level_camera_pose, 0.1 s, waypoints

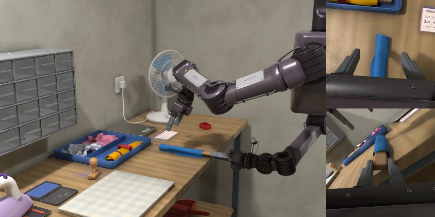R 212 569 1479, -89 0 45, 38 54 75, 27. L 38 461 1561, -37 91 18, 44 0 90, 77. Base. Camera 1405, 0 24 97, 100 1 0
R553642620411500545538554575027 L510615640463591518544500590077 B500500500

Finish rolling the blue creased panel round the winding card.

R553643619411501545543534584020
